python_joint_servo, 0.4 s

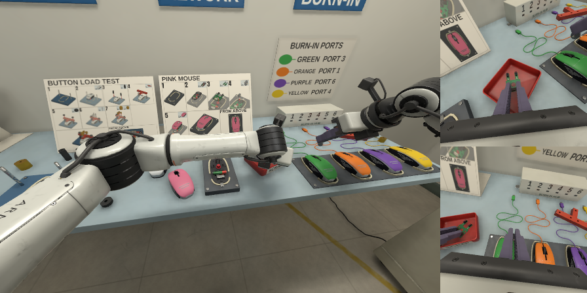R joints 72 66 -54 99 -109 74 21, 605 -370 102, 63 9 -77, 14 -99 0, 6. L joints 87 -6 -90 77 -131 71 68, 578 -170 25, 63 -25 -74, -37 -93 0, 15. Torso joints 208. Base. Head 0 36. Camera 158 0 392, 81 0 -59, 0 -100 0
right.servo_j([1.252, 1.145, -0.934, 1.726, -1.901, 1.285, 0.371])
right.gripper.move(0.006)
left.servo_j([1.524, -0.103, -1.568, 1.336, -2.293, 1.231, 1.185])
left.gripper.move(0.015)
torso.move(0.208)
base.move(0.000, 0.000, 0.000)
head.move(0.000, 0.628)

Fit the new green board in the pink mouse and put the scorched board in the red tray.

left.servo_j([1.523, -0.104, -1.569, 1.333, -2.294, 1.230, 1.185])
left.gripper.move(0.034)
head.move(0.000, 0.626)
